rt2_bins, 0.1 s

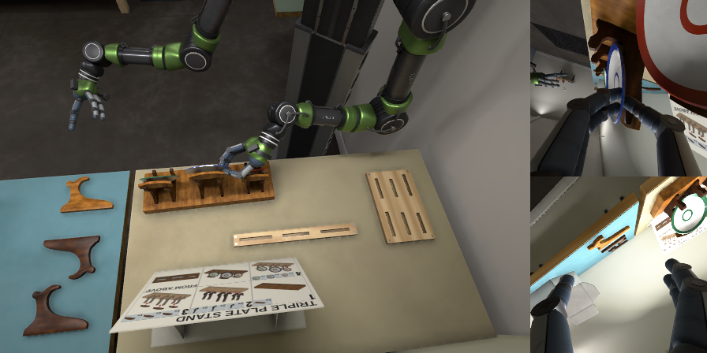R 531 -584 965, 75 60 -27, -43 76 48, 126, tips 0 -73 146, 12 72 147, -12 71 146. L 438 -75 995, 62 -62 -47, 63 76 -17, 0, tips 0 13 143, 12 -1 145, -12 -2 144. Base. Camera 753 223 1759, -41 -21 -89, -52 86 4

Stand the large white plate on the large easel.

0 128 128 128 128 128 128 0 128 128 128 128 128 128 128 128 128 128 128 128 128 127 129 255 128 128 128 128 128 128 128 128 128 128 128 128
